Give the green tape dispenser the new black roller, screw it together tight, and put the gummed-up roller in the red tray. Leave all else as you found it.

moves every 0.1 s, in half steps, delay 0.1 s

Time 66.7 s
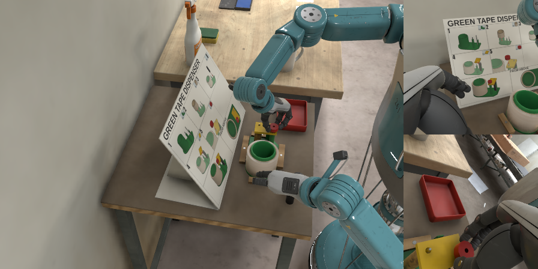C547 R546722467500600500589500546020t515529624i525563626m506564625e568660505 L542705402511578561598500482096t515512623i521394624m504394625e611711339

R500498500500502500500t502518495m500493498
R500498500500504500500t501508498i499495499m500497499
R502498501500504500500t500499500i500501500m500500499
R502498501500506500500m500501500
R500496500500518500500t500499500i500502500m500502500
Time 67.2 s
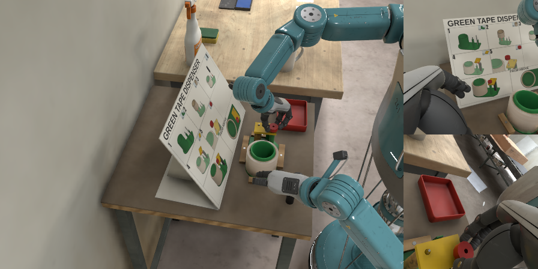C547 R546722467500600500590500543024t515526625i525565626m506565625e568660505 L542705402511578561598500482096t515512623i521394624m504394625e611711339

R500498500500534500500t500499500i500502500m500503500
R500498500500566500500t500497500i500504500m500504500e502502536
R500500500500596500500t500494499i499508499m500506500
R499500502500612500500t500494499e510502585
R499500502500614500500t500497500i499504500m500503500
